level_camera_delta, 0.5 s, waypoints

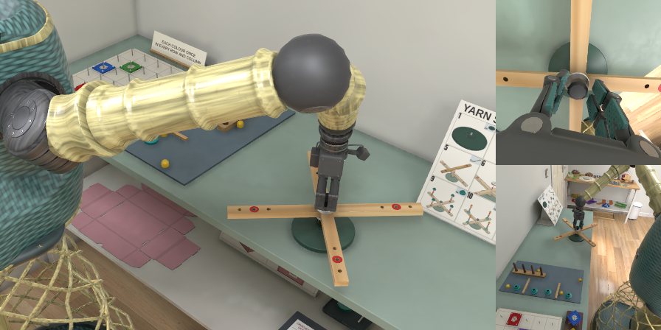R 213 992 1201, 0 100 0, -19 0 -98, 45. Base. Camera 1109, 1 60 80, 100 -2 0

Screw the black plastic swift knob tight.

R500500501500500500460 B500500500
